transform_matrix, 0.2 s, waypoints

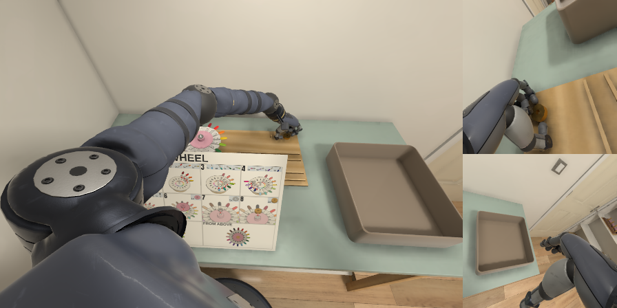R 475 -183 417, 0 0 -100, 100 0 0, 96, tips 15 -12 123, 21 106 124, 4 106 125, -13 107 122, -28 104 102. L 706 283 7, 1 -1 -100, -87 50 -1, 23, tips 16 -20 106, 17 -74 108, 6 -44 74, -10 -40 66, -21 -39 60. Base. Head 43 51. Camera 106 51 645, 46 42 -78, 68 -74 0
right matrix: 0.001 1.000 -0.001 0.475 1.000 -0.001 0.000 -0.183 0.000 -0.001 -1.000 0.417; gripper: 0.096; thumb: 0.015 -0.012 0.123; index: 0.021 0.106 0.124; middle: 0.004 0.106 0.125; ring: -0.013 0.107 0.122; little: -0.028 0.104 0.102
left matrix: -0.497 -0.868 0.007 0.706 -0.868 0.496 -0.007 0.283 0.002 -0.009 -1.000 0.007; gripper: 0.023; thumb: 0.016 -0.020 0.106; index: 0.017 -0.074 0.108; middle: 0.006 -0.044 0.074; ring: -0.010 -0.040 0.066; little: -0.021 -0.039 0.060
base: 0.000 0.000 0.000
head: 0.742 0.897

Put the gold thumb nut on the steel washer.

left matrix: -0.496 -0.868 0.008 0.707 -0.868 0.496 -0.006 0.283 0.001 -0.010 -1.000 0.006; gripper: 0.024; thumb: 0.017 -0.019 0.107; little: -0.021 -0.039 0.059
head: 0.740 0.896
